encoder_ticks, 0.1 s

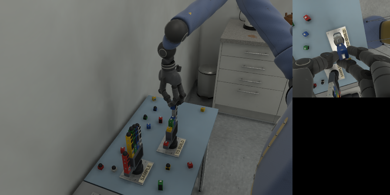R joints 130 29 -115 122 -71 32 11, 598 -100 275, -8 -4 -100, -97 21 7, 3, tips 0 -15 174, 15 20 178, -15 0 175. Torso joints 630. Base. Camera 176 768 941, 45 -70 -55, -85 -52 -4
3529,2380,736,3437,1245,2407,2177,3,0,-15,174,15,20,178,-15,0,175,630,0,0,2048

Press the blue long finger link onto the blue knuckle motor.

3517,2382,730,3440,1259,2392,2180,0,0,16,157,15,-14,162,-15,-17,166,629,0,0,2048
